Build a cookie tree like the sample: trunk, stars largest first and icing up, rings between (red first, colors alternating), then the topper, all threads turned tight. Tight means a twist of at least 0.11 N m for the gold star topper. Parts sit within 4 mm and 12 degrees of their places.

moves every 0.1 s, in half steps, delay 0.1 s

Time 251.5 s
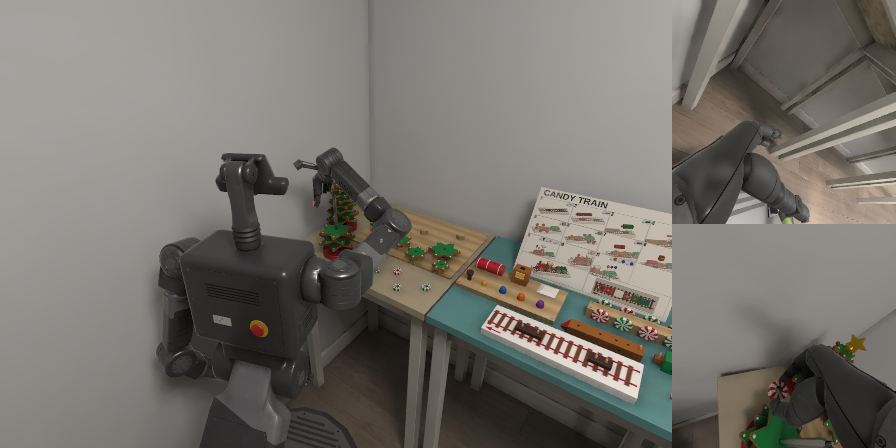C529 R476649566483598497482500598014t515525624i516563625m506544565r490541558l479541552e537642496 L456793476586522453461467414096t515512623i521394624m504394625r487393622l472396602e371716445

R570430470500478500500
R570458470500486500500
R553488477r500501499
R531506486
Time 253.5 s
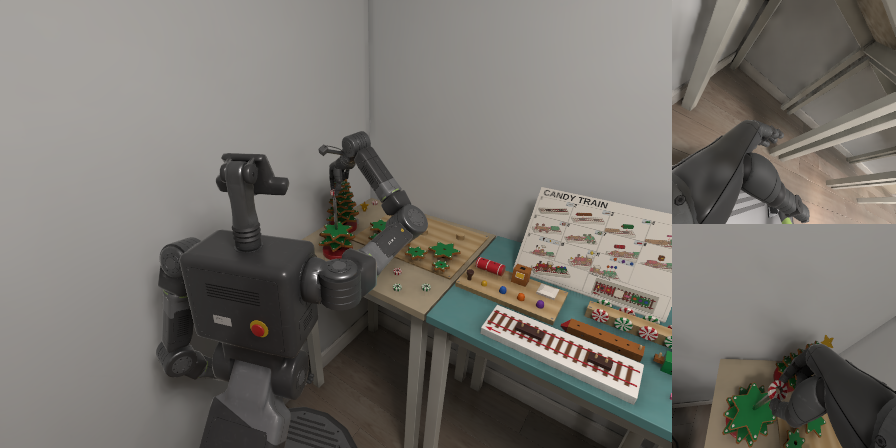C529 R493637559484598494467500594015t516525624i515564626m506545563r490543556l478542551e547638490 L456793476586522453461467414096t515512623i521394624m504394625r487393622l472396602e371716445

R500526500i501493498
R500526500t500506499m500500501r500500501l500500501
R500526500498500501500i500494499
R502520499497500508500m500499502
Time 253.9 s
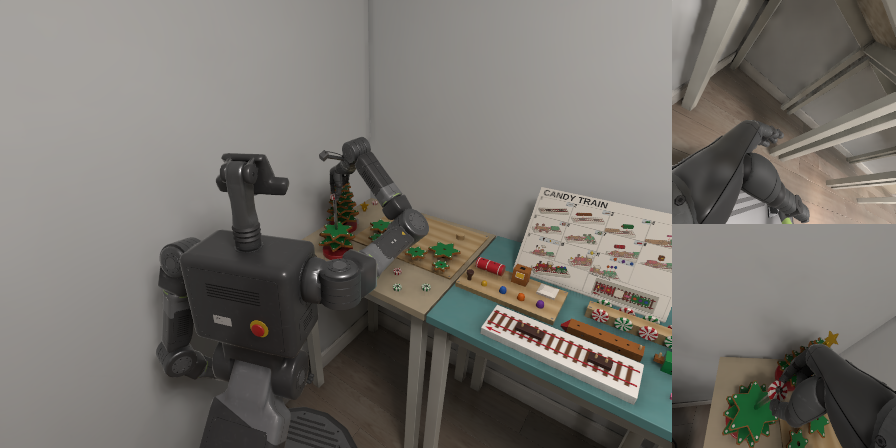C529 R493642559484599495467500594015t515524625i515564625m506545563r490543556l478542551e548641489 L456793476585522453461467414096t515512623i521394624m504394625r487393622l472396602e371716445

R503514501496500515500r500500501
R504510500492500523500i501494498l501499501
R507514501489500529500m500500501
R505514502490500526500
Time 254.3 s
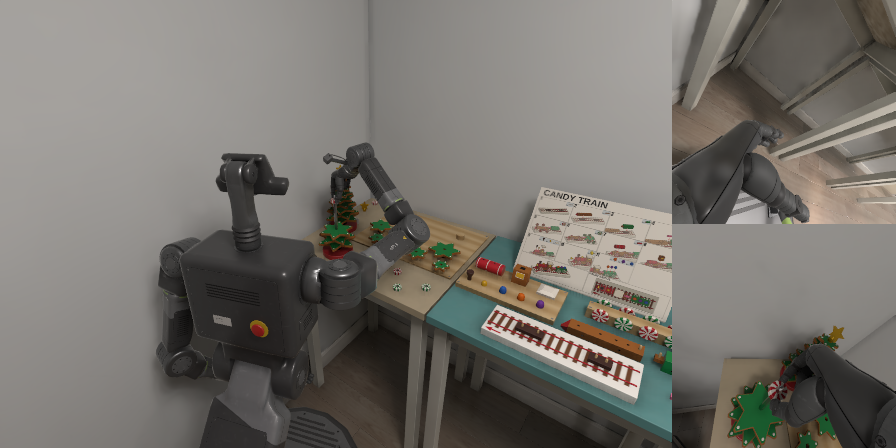C529 R493645559475597492467500594015t515524624i515564626m507544565r490543558l478541552e549645488 L456793476585522453461467414096t515512623i521394624m504394625r487393622l472396602e371716445

R503516501494500520500
R502532499
R500554500
R500580500
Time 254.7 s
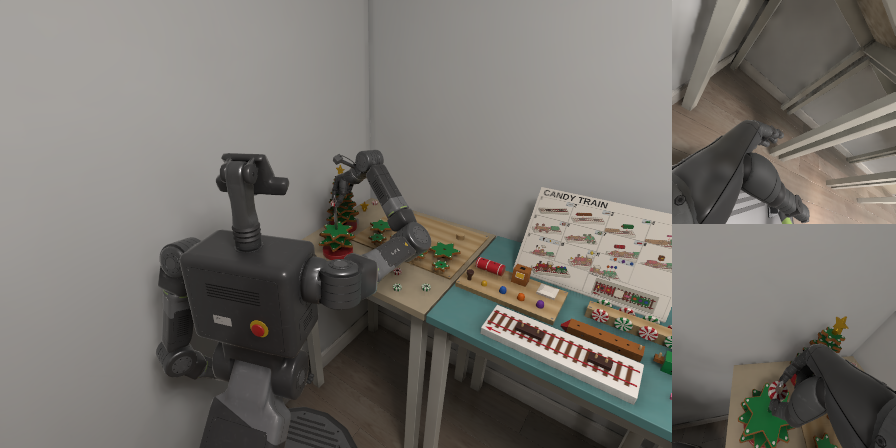C529 R493649559462591487467500594015t516524624i515564625m507544565r490543558l479541553e549651487 L456793476585522453461467414096t515512623i521394624m504394625r487393622l472396602e371716445

R500596500
R500594500
R500578500
R500552500
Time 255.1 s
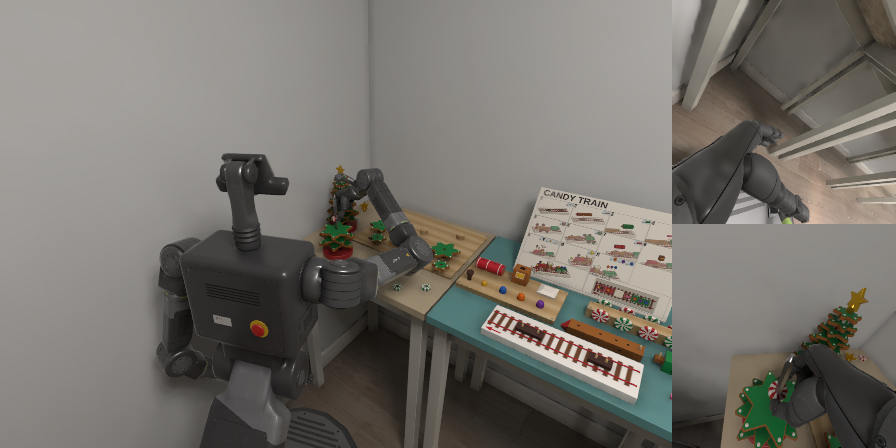C529 R493666559462591487467500594015t516524624i515564625m507544565r490543558l479541553e551661482 L456793476585522453461467414096t515512623i521394624m504394625r487393622l472396602e371716445

R500530500
R500512500
hold
hold
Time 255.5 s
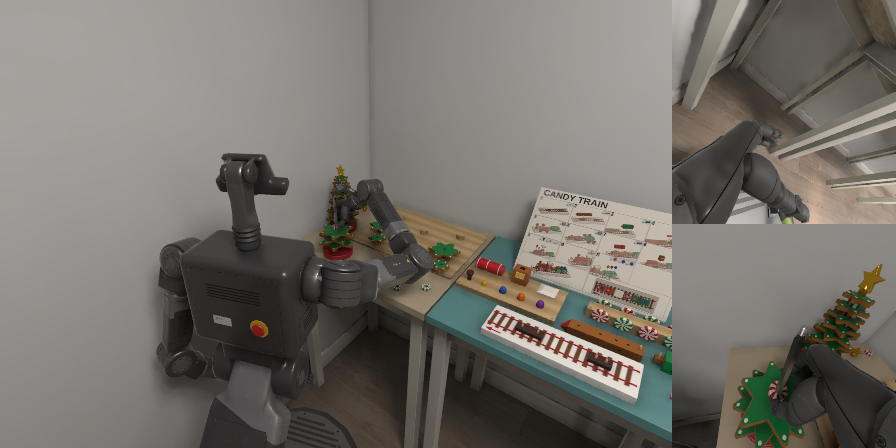C529 R493674559462591487467500594015t516524624i515564625m507544565r490543558l479541553e551666480 L456793476585522453461467414096t515512623i521394624m504394625r487393622l472396602e371716445

hold
R500500500t499503499i500497499
R500502500t500499500i500499500
R500500500i500501500
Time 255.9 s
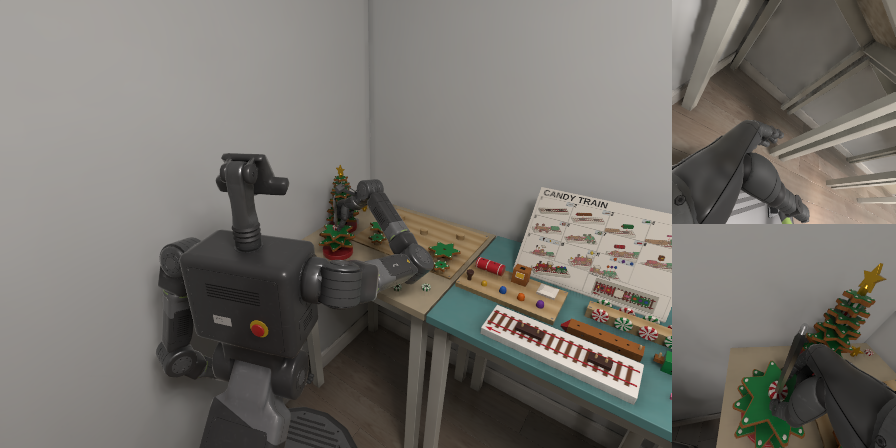C529 R493674559462592487467500594015t516524624i515564625m507544565r490543558l479541553e551666480 L456793476585522453461467414096t515512623i521394624m504394625r487393622l472396602e371716445

R500496500t500498500i500502500
R500486500t500498500i500503500
R500474500t500497500i500503500
R508468499t500492500i500510500m500500502r500499502l500500502
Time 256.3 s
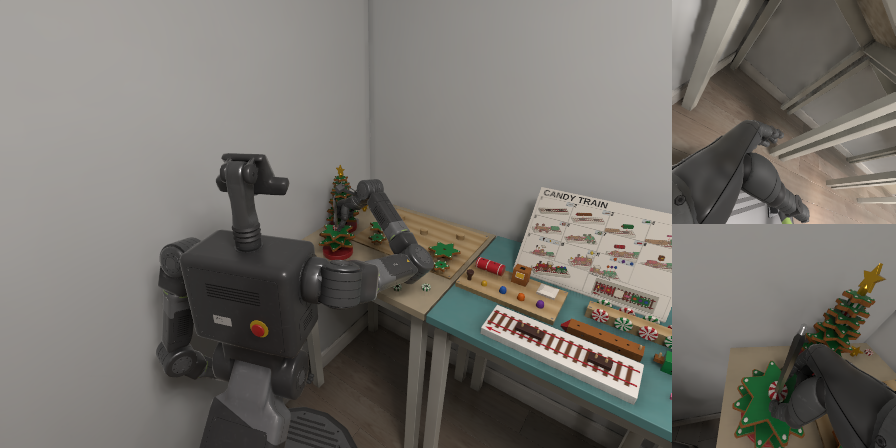C529 R493673559462592487467500594018t516522624i515567625m507544565r490543558l479541553e551665481 L456793476585522453461467414096t515512623i521394624m504394625r487393622l472396602e371716445

R522470495500502500500t500488500i500514500m500500506r500498504
R552480490498506501500t500484500i500518500m500500506r500500504l501498503
R581490485500508500500t499483500i500518500m500500506r500500504l501498503e539492464
R601502482500510500500t499482500i500518500l500498503e547496452
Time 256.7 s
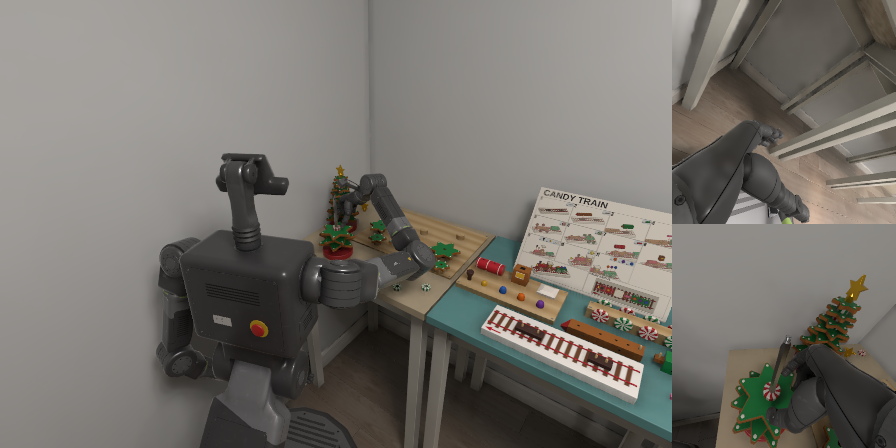C529 R500668558461591487469500595042t516508625i515585626m507544571r490541562l479539556e555662478 L456793476586522453461467414096t515512623i521394624m504394625r487393622l472396602e371716445

R609506481500512500500i500513500l500500502e546498445
R611512480498514501500t500495500r500500502
R611512480500516500500l500500501
R613516479500516500500m500500501r500499501l500500501
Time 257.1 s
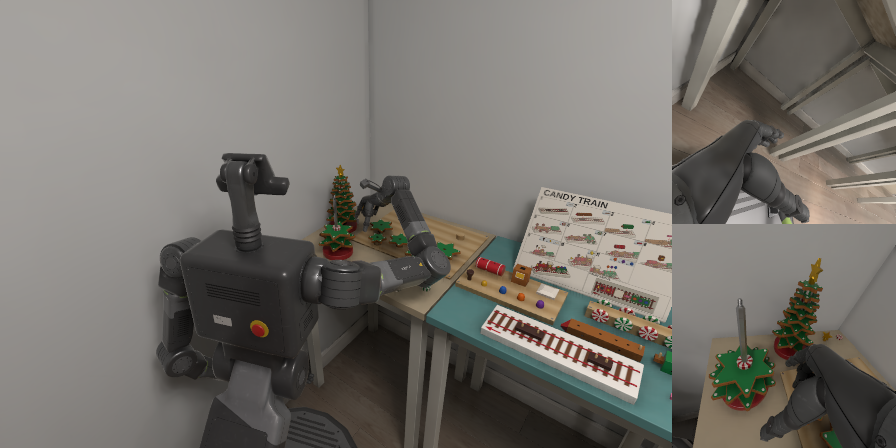C529 R518669555460591490476500597065t515493624i515601625m507544574r490541564l479539558e561662470 L456793476585522453461467414096t515512623i521394624m504394625r487393622l472396602e371715445

R611516480500516500500r500499501l500500501
R609516481500518500500
R609518481499522498500
R609520479499524498500
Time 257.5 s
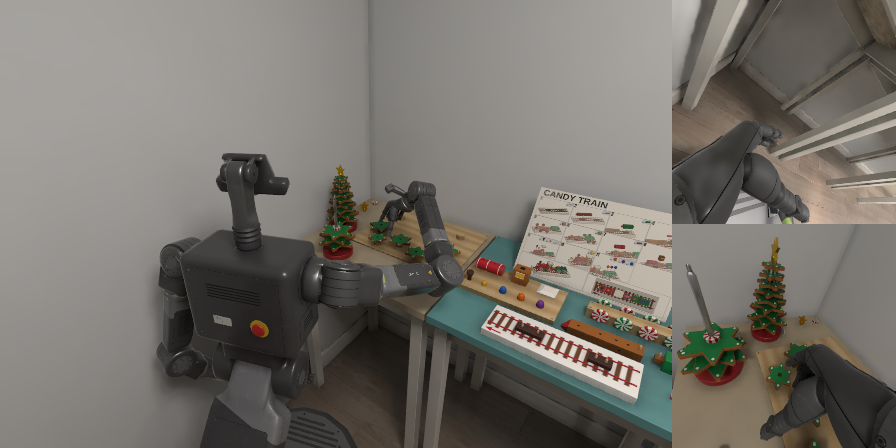C529 R540672551459591495487500599064t515494625i515601625m507544574r490540566l479539559e567663460 L456793476585522453461467414096t515512623i521394624m504394625r487393622l472396602e371716445

R610524478500526500500
R609524479500526500500
R607524480500528500500
R607524480499528498500e515490465
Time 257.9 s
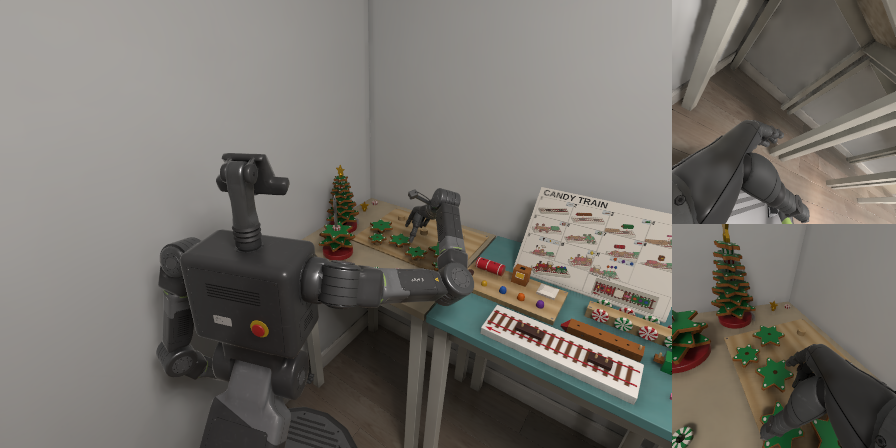C529 R565678546459591503507500600064t515494625i515601625m507544574r490540566l479539559e572663449 L456793476585522453461467414096t515512623i521394624m504394625r487393622l472396602e371716445

R605524481499530498500
R603526481499530498500
R591530484500528500500
R563528490500520500500
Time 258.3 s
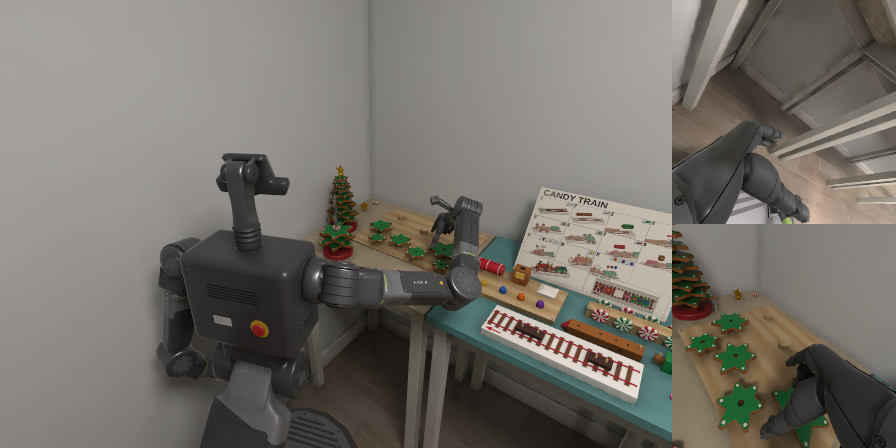C529 R583682543460591510524500597064t515494625i515601625m507544574r490540566l479539559e574661444 L456793476585522453461467414096t515512623i521394624m504394625r487393622l472396602e371716445

R534524494499512498500
R513514499
hold
hold
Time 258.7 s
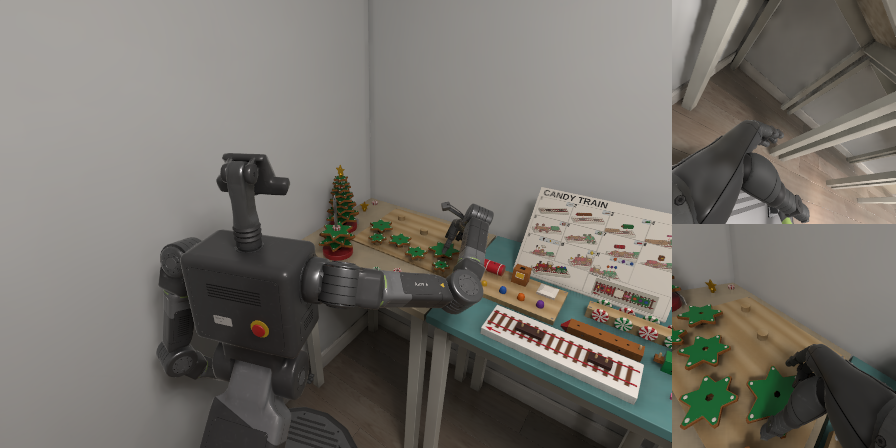C529 R593687541462591513533500594064t515494625i515601625m507544574r490540566l479539559e574662443 L456793476585522453461467414096t515512623i521394624m504394625r487393622l472396602e371716445

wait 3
R496498502
hold
R496498502
hold
hold
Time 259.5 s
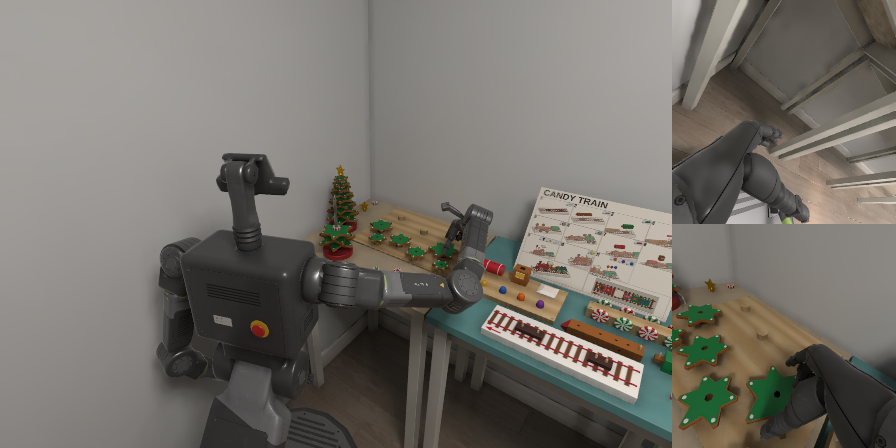C529 R592687541462591513533500594064t515494625i515601625m507544574r490540566l479539559e574662443 L456793476585522453461467414096t515512623i521394624m504394625r487393622l472396602e371716445

R498508501
R498520501
R498530501
R498532501
R498526501
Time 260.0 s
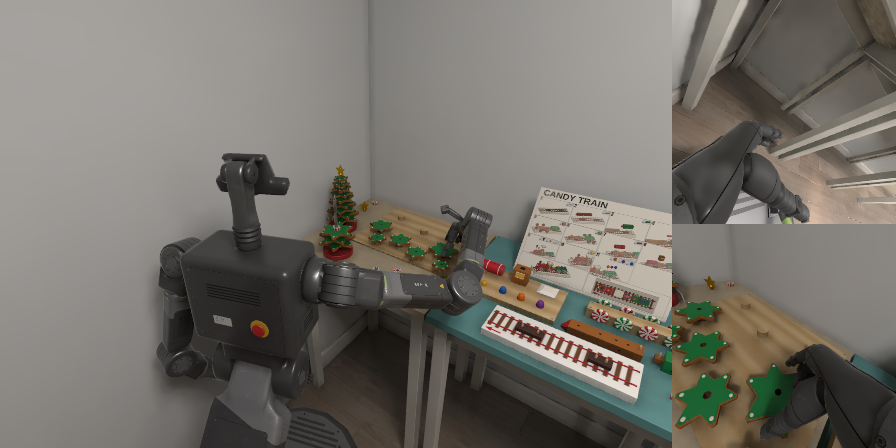C529 R592691541462591513533500594064t515494625i515601625m507544574r490540566l479539559e573663443 L456793476585522453461467414096t515512623i521394624m504394625r487393622l472396602e371716445

R498514501
R498504501
hold
hold
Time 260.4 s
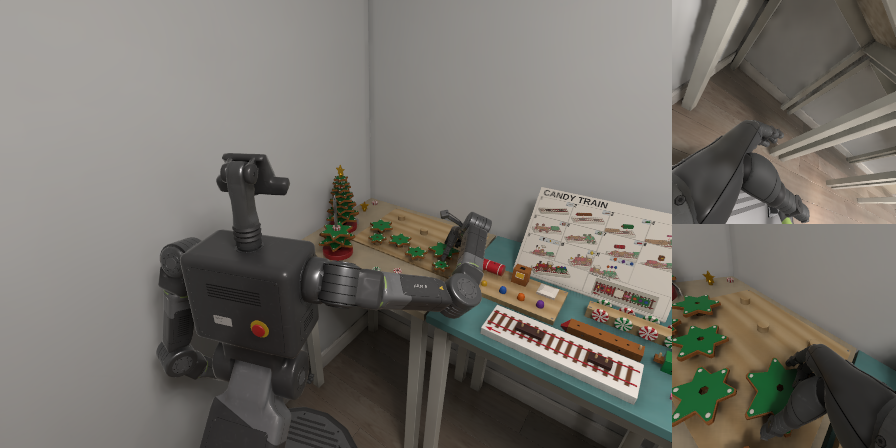C529 R592694541462591513533500594064t515494625i515601625m507544574r490540566l479539559e573665442 L456793476585522453461467414096t515512623i521394624m504394625r487393622l472396602e371716445

Rt500501500i500498500
Rt500507500i500493500
Rt500510500i500489500
Rt500510500i500489500
Rt500509500i500491500
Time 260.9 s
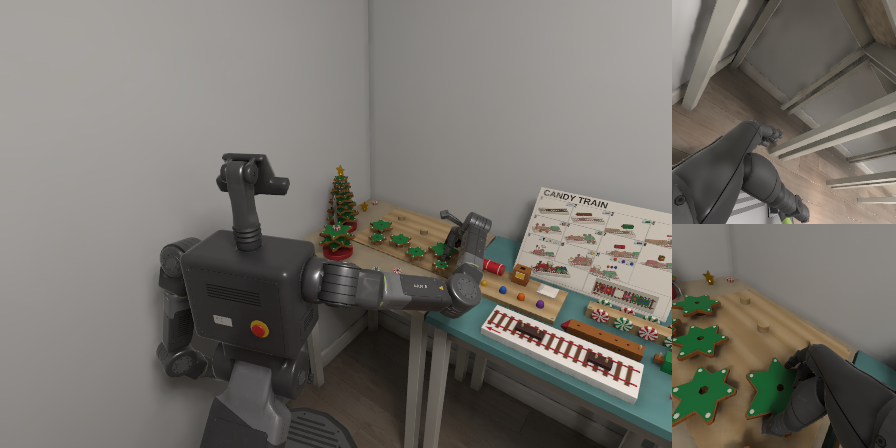C529 R592695541462591513533500594053t515500625i515593626m507544574r490540566l479539559e573665442 L456793476585522453461467414096t515512623i521394624m504394625r487393622l472396602e371716445

Rt500501500i500498500
Rt501508500i501490500m500500498r500500498l500501499
Rt501517500i501482500m500500497r500500497l501500497
Rt501521499i502479499m500500497l501501497
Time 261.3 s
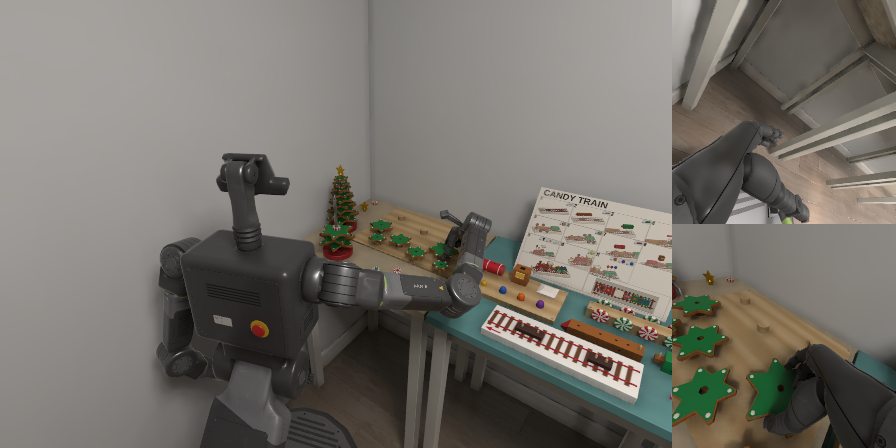C529 R592695541462591513533500594048t515503625i515589625m507544574r490540565l478539559e573665442 L456793476585522453461467414096t515512623i521394624m504394625r487393622l472396602e371716445

Rt500523498i501477498m500500497r500500497
Rm500500497r500500497l501501498
R500486500t501522499m500500497l500500498
R498470501m500500497r500500497l500500498
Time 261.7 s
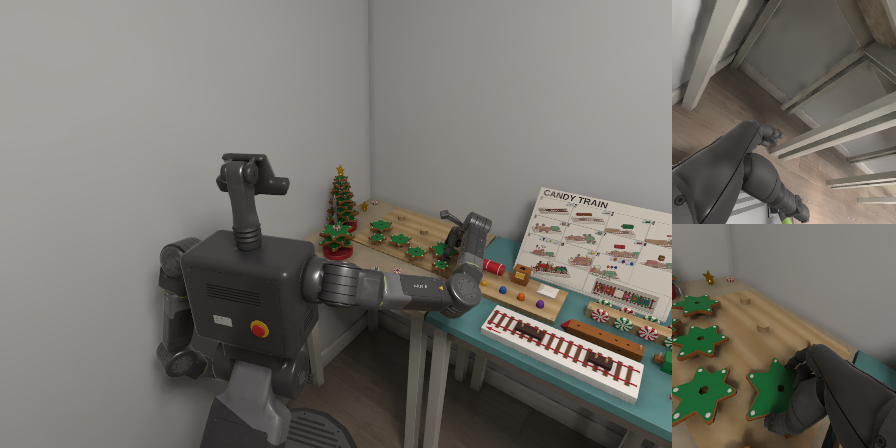C529 R592694541462591513533500594046t515505624i515587626m507544570r490540562l479540556e573665442 L456793476585522453461467414096t515512623i521394624m504394625r487393622l472396602e371716445

R490452502
R478442505m500500497r500501497l500501498
R456432510
R434426513500498500500m500500497l500501498
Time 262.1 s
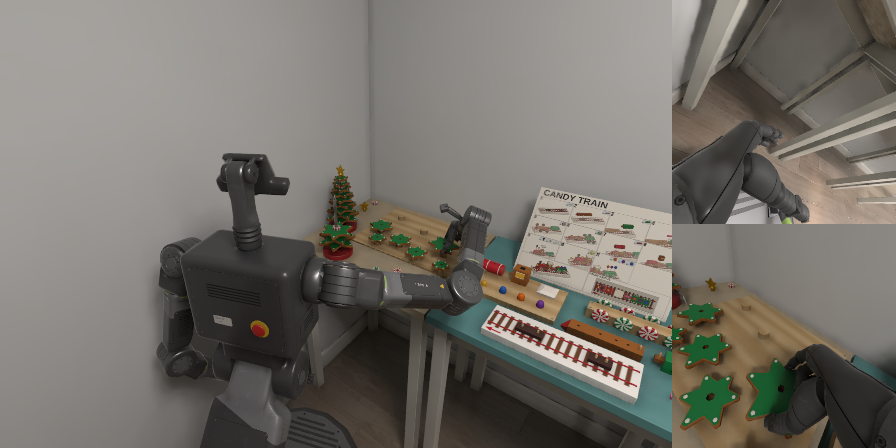C529 R591687542462591513533500594046t515505625i514587625m507544567r491540559l479540553e574663443 L456793476585522453461467414096t515512623i521394624m504394625r487393622l472396602e371716445

R418424516r499501498
R411424517500498500500e503480512
R408426518500498500500m500501499r499501499l500501499
R408426518500496500500
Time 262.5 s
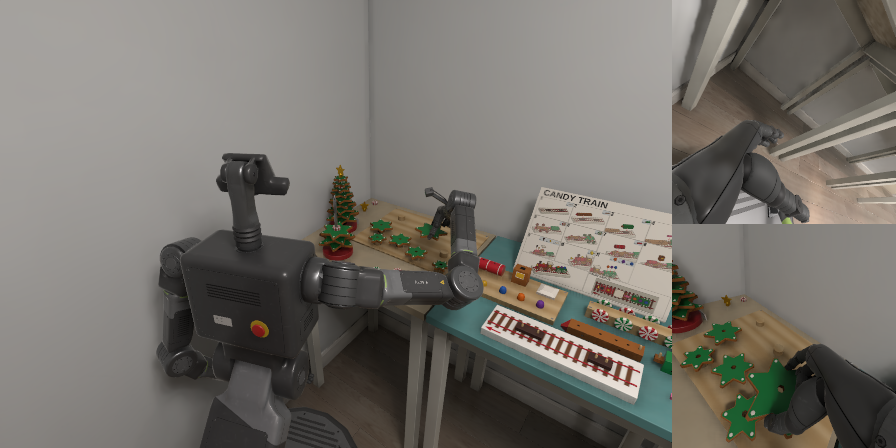C529 R577673544462592513532500595046t515505625i514587625m507544564r490542556l478541551e574659444 L456793476586522453461467414096t515512623i521394624m504394625r487393622l472396602e371716445

R406426519
R406428519500496500500
R405430517501496502500
R405432517501496502500
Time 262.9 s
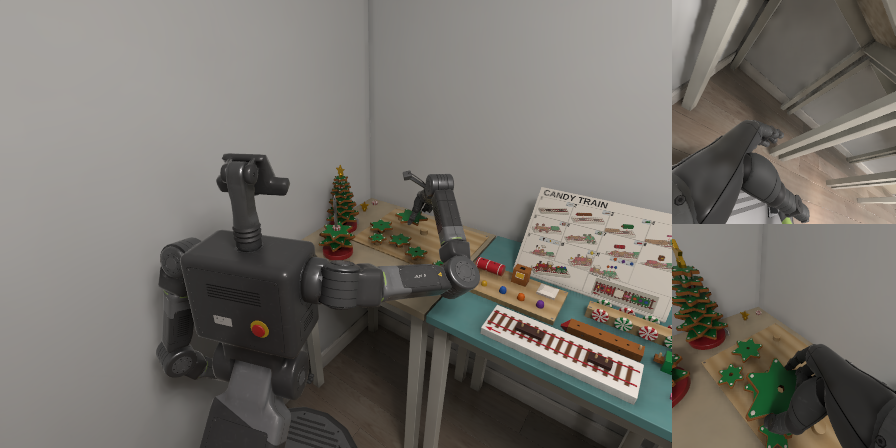C529 R559659548462592512531500595046t515505625i514587625m507545563r490542556l478542551e573656452 L456793476585522453461467414096t515512623i521394624m504394625r487393622l472396602e370716445

R402432516501496502500
R401434517500494500500
R398440516500494500500
R395444515500494500500
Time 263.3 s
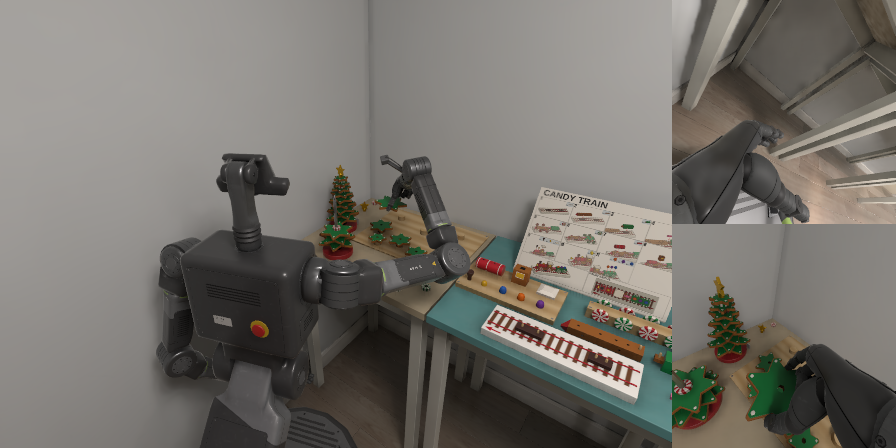C529 R540646551461591512528500596046t515505625i514587625m507545563r490542556l478542551e569651462 L456793476585522453461467414096t515512623i521394624m504394625r487393622l472396602e370716445

R391452515500494500500
R392460516500492500500e462468558
R387470516500492500500
R387480516500492500500
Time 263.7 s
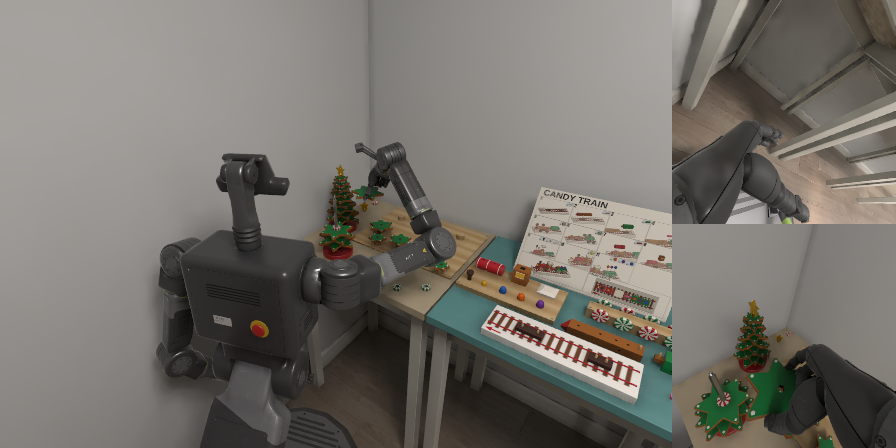C529 R520637554461591510524500597046t515505625i514587625m507545563r490542556l478542551e562646474 L456793476585522453461467414096t515512623i521394624m504394625r487393622l472396602e370716445

R391492515500494500500
R399502513500494500500
R428512509
R457516506
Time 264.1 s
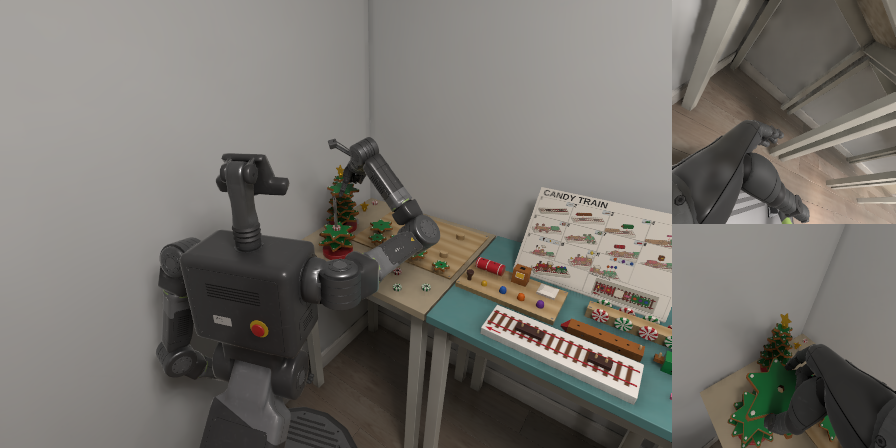C529 R499635557460591508519500598046t515505625i514587625m507545563r490542556l478542551e553642484 L456793476586522453461467414096t515512623i521394624m504394625r487393622l472396602e371716445

R484512503501498502500
hold
hold
hold
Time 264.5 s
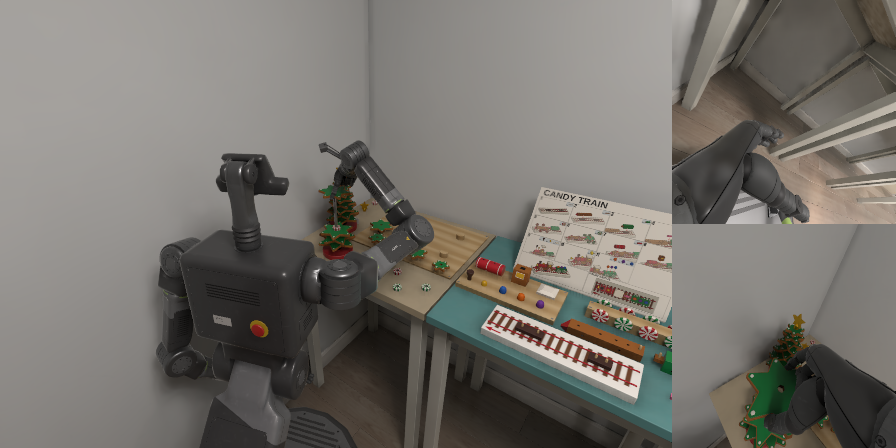C529 R493637558460591507518500598046t515505625i514587625m507545563r490542556l478542551e551644487 L456793476585522453461467414096t515512623i521394624m504394625r487393622l472396602e370716445

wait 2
R502498499
hold
R501500497
hold
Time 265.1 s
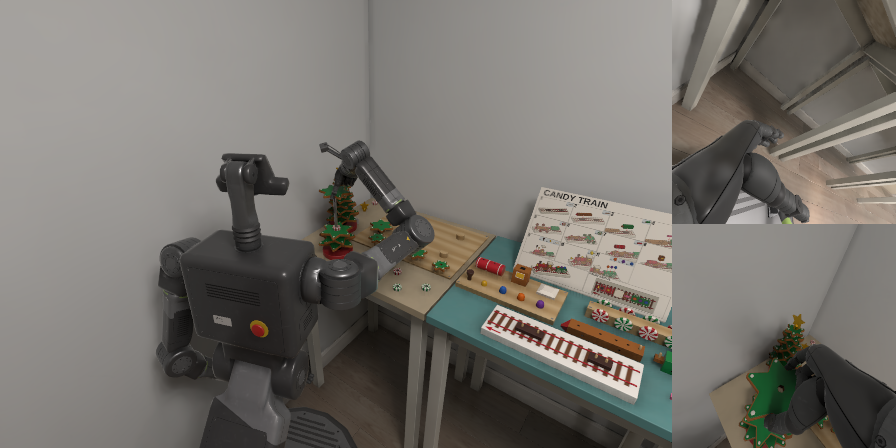C529 R493637558460591507518500598046t515505625i514587625m507545563r490542556l478542551e551644486 L456793476585522453461467414096t515512623i521394624m504394625r487393622l472396602e370716445

hold
hold
R497498503496502491500
R493500505495502485500
R493506503496500486500
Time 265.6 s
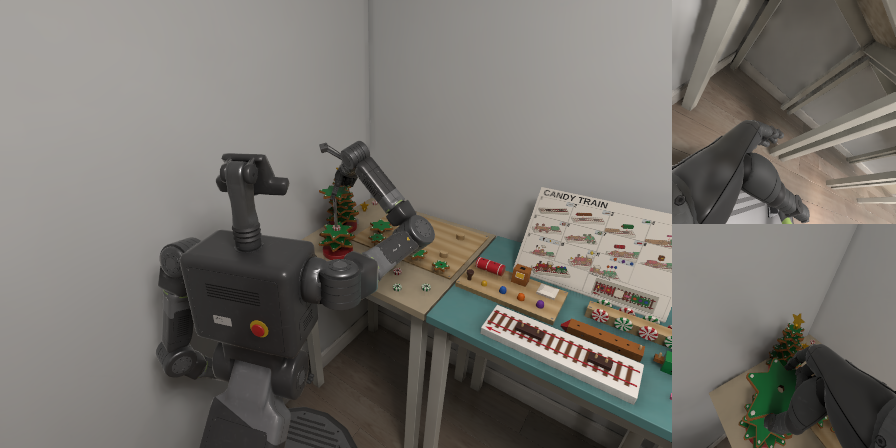C529 R493638558461592507518500598046t515505625i514587625m507545563r490542556l478542551e551644487 L456793476585522453461467414096t515512623i521394624m504394625r487393622l472396602e370716445

R496516502
R500520500499500498500t500522498i502478498r500501500
R502524499
R499526498
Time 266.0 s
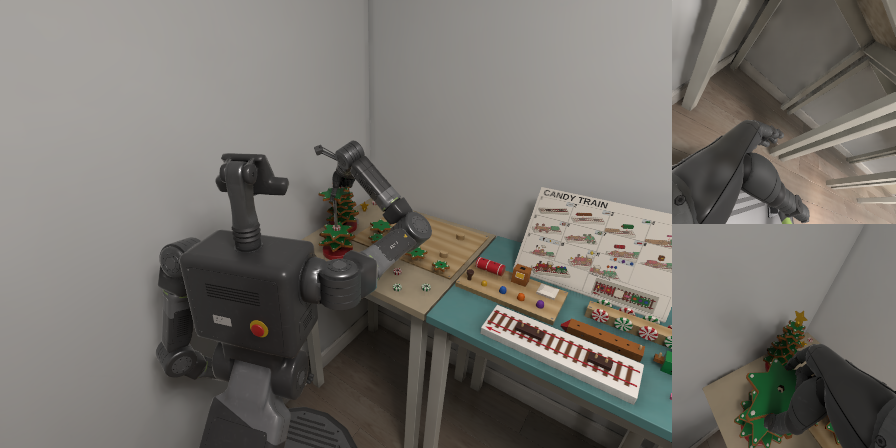C529 R493640558467594505518501598046t515505625i515587625m507545563r490542556l478542551e550643488 L456793476586522453461467414096t515512623i521394624m504394625r487393622l472396602e370716445

R499532498
R500550500
R500572500
R500590500e516552476
